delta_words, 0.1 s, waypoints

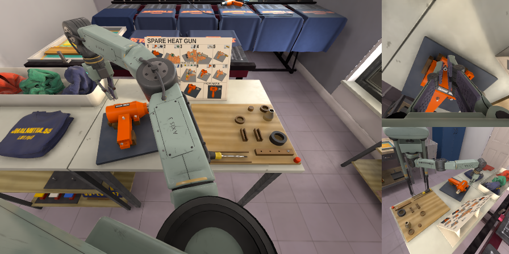R -353 417 535, 2 100 -5, 71 2 71, 8. Base. Head 20 50. Camera 536, 0 77 64, 100 0 0

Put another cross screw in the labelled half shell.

R down 3 near 2 close 1 B500500500 E503499
